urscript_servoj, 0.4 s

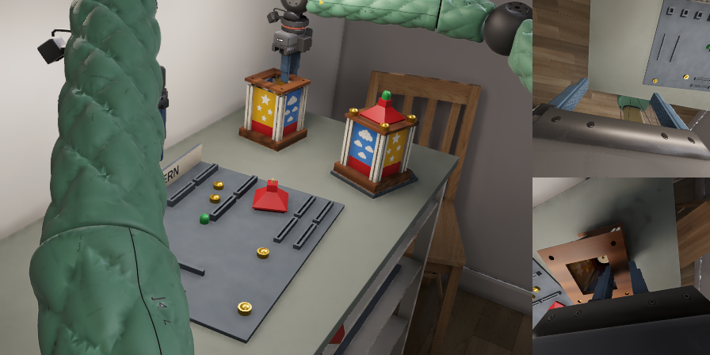R joints 114 47 -117 67 -72 88 21, 937 -522 159, 0 0 -100, -11 -99 0, 27. L joints 118 59 -90 105 111 -109 49, 687 361 340, 0 0 -100, 0 -100 0, 110. Torso joints 531. Base. Camera 216 852 709, 42 -77 -48, -85 -52 8
servoj([1.9954, 0.8254, -2.0437, 1.1610, -1.2565, 1.5361, 0.3721]) # right
rq_move(193) # right
servoj([2.0659, 1.0366, -1.5724, 1.8253, 1.9287, -1.9065, 0.8499]) # left
rq_move(0) # left
set_torso([0.531])
set_base([0.000, 0.000, 0.0000])

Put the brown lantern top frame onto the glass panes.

servoj([1.9853, 0.8297, -2.0435, 1.1676, -1.2606, 1.5242, 0.3768]) # right
rq_move(213) # right
set_base([0.000, 0.000, 0.0002])
